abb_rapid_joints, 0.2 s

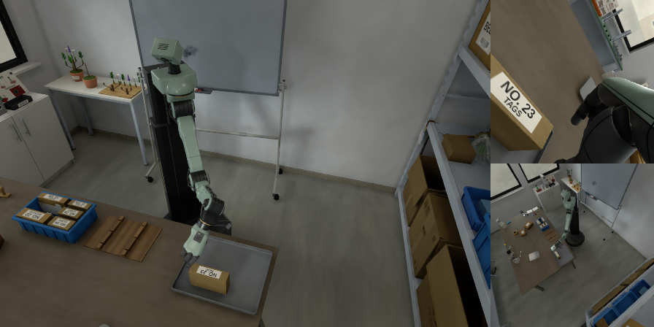R joints 11 43 75 -37 -95 17, 722 -261 171, -29 -26 -92, 67 -74 -1, 39, tips 19 16 149, 19 96 150, 8 53 89, -13 48 79. Torso joints 572. Base. Camera 1523 -495 1334, -67 42 -62, 52 85 2
MoveAbsJ [11.4,43.0,74.8,-37.2,-94.7,17.5], vmax, fine, tool0;
g_MoveTo 39.3;
Set_thumb [19.4,16.1,148.8];
Set_index [19.3,96.2,150.1];
Set_middle [8.1,52.9,89.1];
Set_ring [-13.3,48.3,79.5];
Set_torso [572.0];
Set_base [0.0,0.0,0.0];

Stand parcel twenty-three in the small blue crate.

MoveAbsJ [8.0,48.8,63.6,-40.3,-92.8,22.0], vmax, fine, tool0;
g_MoveTo 39.0;
Set_thumb [19.3,16.2,148.8];
Set_index [19.2,96.4,150.2];
Set_middle [8.2,52.9,89.2];
Set_ring [-13.3,48.8,79.1];
Set_base [0.2,0.0,0.0];
